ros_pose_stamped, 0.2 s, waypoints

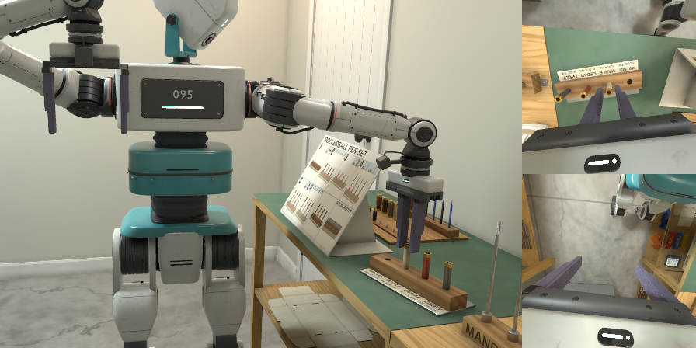R 350 -200 351, 0 0 -100, 0 100 0, 128. L 417 496 96, 0 0 -100, -96 -28 0, 29. Base. Camera 1437 -66 486, -96 20 -21, 20 98 3
right_pose: {position: {x: 0.3497, y: -0.1999, z: 0.3509}, orientation: {x: 0.000, y: 1.000, z: 0.000, w: 0.000}}
right_gripper: {position: 0.1280}
left_pose: {position: {x: 0.4171, y: 0.4965, z: 0.0955}, orientation: {x: -0.800, y: 0.599, z: 0.000, w: 0.001}}
left_gripper: {position: 0.0295}
base: {forward: 0.0000, left: 0.0000, turn_left: 0.000}

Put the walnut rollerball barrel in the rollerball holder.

right_pose: {position: {x: 0.3497, y: -0.2000, z: 0.3506}, orientation: {x: 0.000, y: 1.000, z: 0.000, w: 0.000}}
left_pose: {position: {x: 0.4154, y: 0.4975, z: 0.1185}, orientation: {x: -0.800, y: 0.600, z: 0.000, w: 0.000}}
base: {forward: 0.0002, left: 0.0000, turn_left: 0.000}
